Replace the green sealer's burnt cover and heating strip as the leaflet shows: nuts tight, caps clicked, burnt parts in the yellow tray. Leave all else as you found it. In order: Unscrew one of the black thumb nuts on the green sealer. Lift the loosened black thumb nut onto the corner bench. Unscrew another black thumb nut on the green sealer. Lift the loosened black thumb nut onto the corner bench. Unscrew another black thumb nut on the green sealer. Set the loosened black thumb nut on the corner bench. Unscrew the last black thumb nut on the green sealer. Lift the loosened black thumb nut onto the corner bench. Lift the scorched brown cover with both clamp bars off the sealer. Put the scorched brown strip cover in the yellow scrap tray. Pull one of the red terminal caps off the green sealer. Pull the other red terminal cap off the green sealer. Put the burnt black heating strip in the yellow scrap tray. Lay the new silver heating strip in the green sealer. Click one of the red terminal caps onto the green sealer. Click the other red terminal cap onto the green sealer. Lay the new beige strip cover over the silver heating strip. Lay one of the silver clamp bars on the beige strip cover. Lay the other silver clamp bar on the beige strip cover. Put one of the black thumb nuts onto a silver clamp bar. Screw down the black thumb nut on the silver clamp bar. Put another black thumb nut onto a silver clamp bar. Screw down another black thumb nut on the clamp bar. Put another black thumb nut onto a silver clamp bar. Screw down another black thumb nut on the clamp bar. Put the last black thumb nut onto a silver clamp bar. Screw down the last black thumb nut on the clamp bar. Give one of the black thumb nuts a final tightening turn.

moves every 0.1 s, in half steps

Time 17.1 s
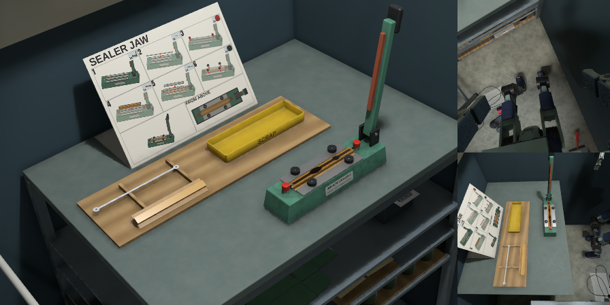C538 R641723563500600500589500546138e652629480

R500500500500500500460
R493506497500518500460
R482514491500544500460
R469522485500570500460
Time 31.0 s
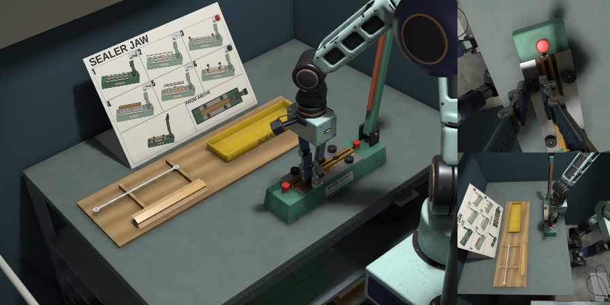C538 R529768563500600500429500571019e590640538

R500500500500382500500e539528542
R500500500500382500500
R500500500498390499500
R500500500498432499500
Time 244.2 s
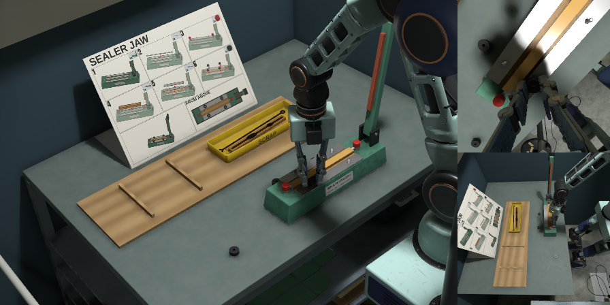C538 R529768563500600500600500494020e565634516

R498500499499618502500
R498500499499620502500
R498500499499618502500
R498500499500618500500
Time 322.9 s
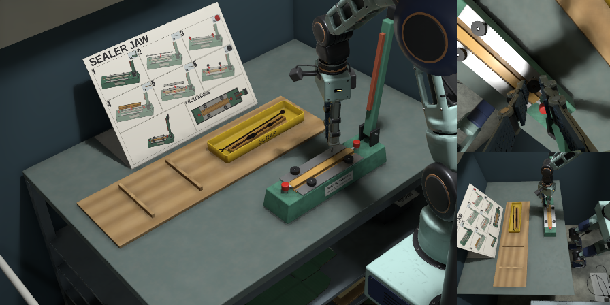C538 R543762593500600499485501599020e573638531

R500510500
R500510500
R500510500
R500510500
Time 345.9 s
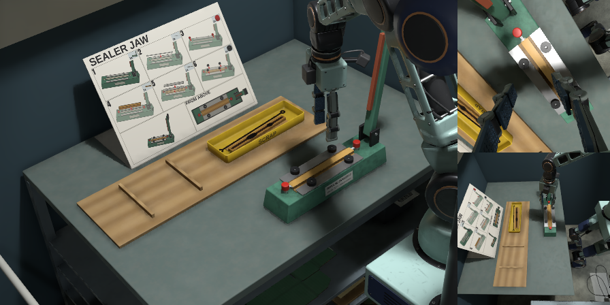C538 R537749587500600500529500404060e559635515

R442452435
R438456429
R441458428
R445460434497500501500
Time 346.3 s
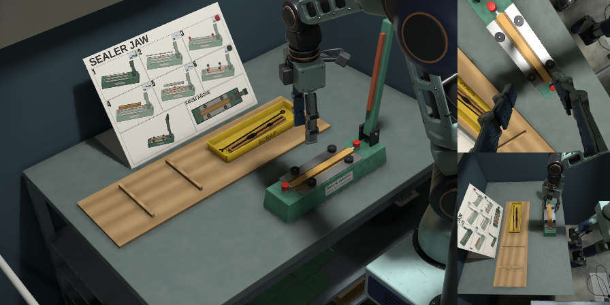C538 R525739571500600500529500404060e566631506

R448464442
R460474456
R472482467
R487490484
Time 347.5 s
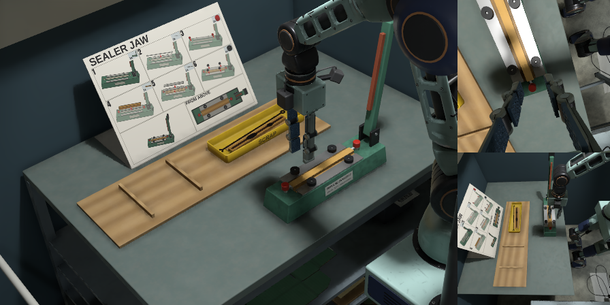C538 R523748563500600499556499417036e568631504

R532570502500458500500
R523554501500470500500
R513536501500482500500
R504518500
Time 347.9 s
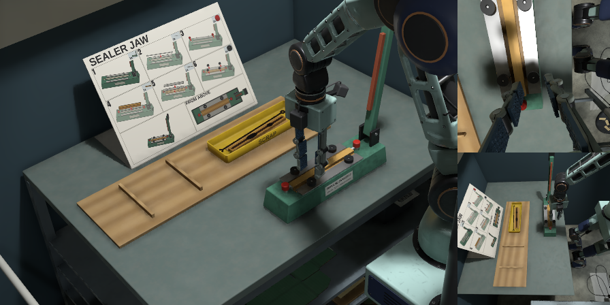C538 R529760563500600499574499433036e563632507

hold
hold
hold
R502518501
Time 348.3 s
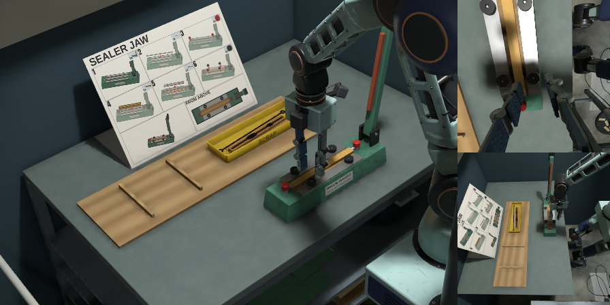C538 R528761563500600499574500433036e563632508

R504534502
R502536501
R500526500502500501500
R500514500
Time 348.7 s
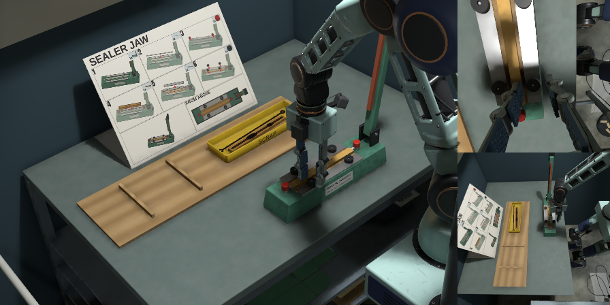C538 R529768563500600500574500433036e559634510

R500504500
hold
R500500500500500500475
hold
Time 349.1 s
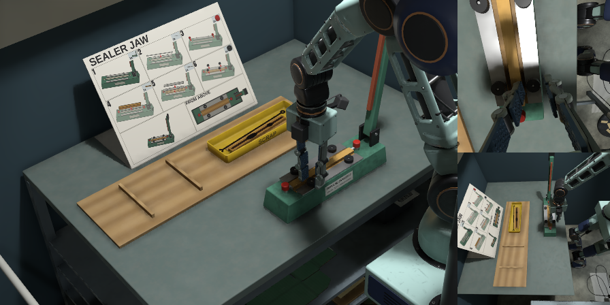C538 R529768563500600500574500433033e559635510

hold
hold
hold
hold
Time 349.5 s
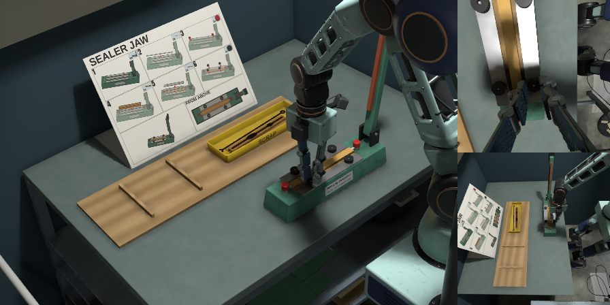C538 R529768564500600500574500433019e559635510

hold
hold
R501500498500520500500
R501500498500538500500
R501500498500546500500
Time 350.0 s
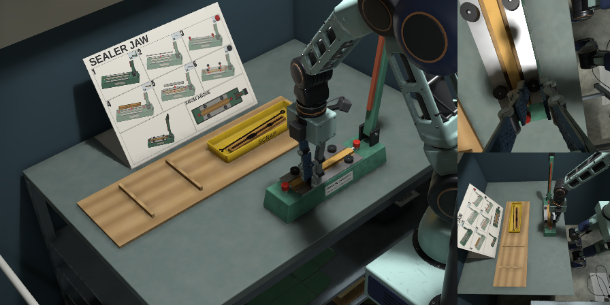C538 R529768564500600500564500423019e558635510

R501500498498546499500e487504490
R501500498498548499500
R501500498500544500500
R501500498500534500500
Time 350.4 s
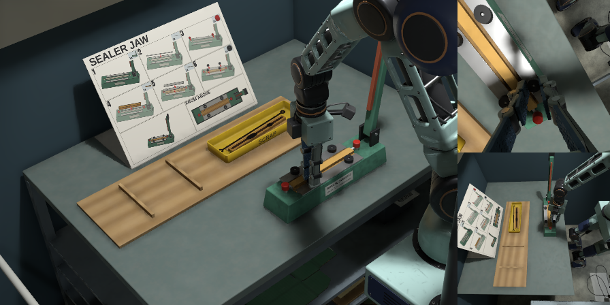C538 R529768564500600500532500405019e556635508

R501500498498522499500
R500500500500500500500
hold
hold
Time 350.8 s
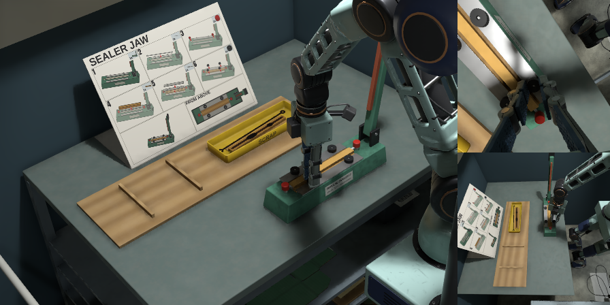C538 R529768564500600500529500404019e555635508

hold
hold
R500500500500498500516
hold
R500500500500500500500
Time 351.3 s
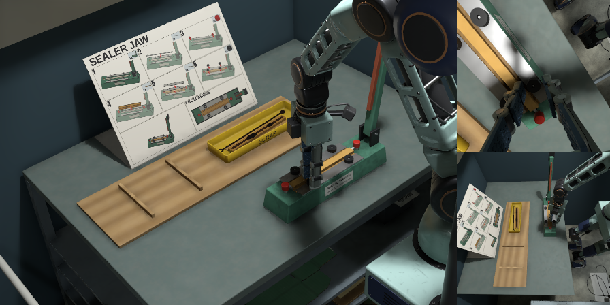C538 R529768564500600500530500405036e556635508

hold
hold
hold
R500488500
R500472500500500500524
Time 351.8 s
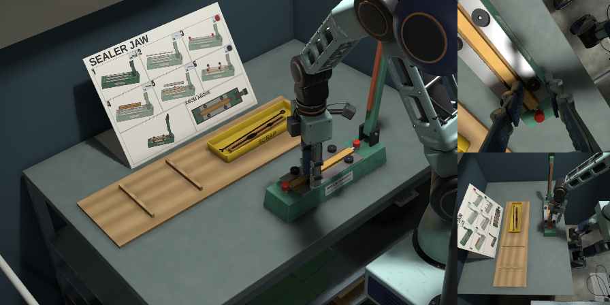C538 R529766564500600500530500405036e556635507

R498450499
R494430500
R483416500
R471408497
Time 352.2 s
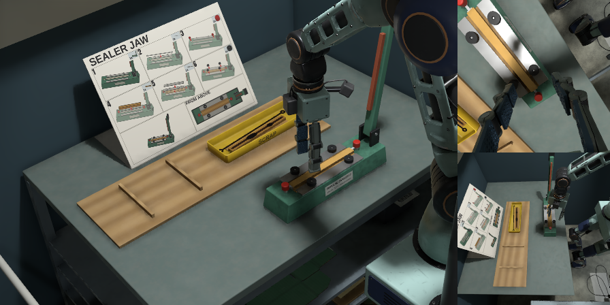C538 R526750563499600500530501405060e566631503

R458414496
R454424496
R460442497
R473464498
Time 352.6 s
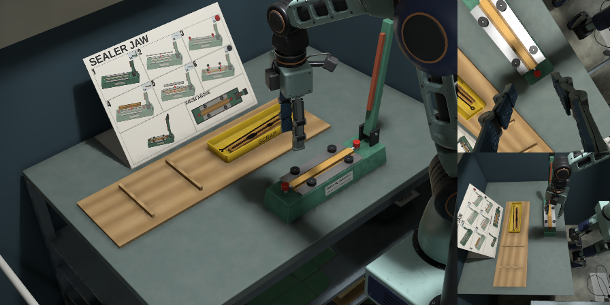C538 R518735563500600500530500405060e570630501

R486482498
hold
hold
hold
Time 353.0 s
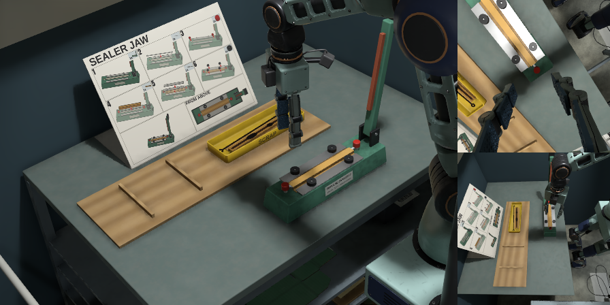C538 R517734563500600500530500405060e569630501

hold
hold
hold
hold
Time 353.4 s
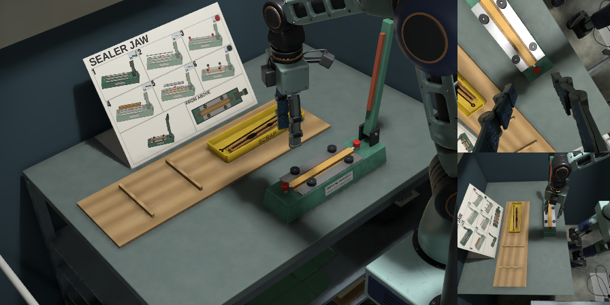C538 R517734563500600500530500405060e569630501

hold
hold
hold
hold
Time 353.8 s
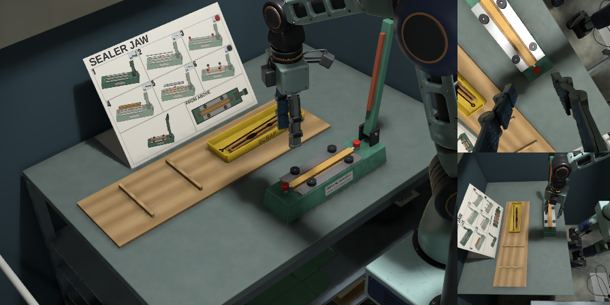C538 R517734563500600500530500405060e569630501

done
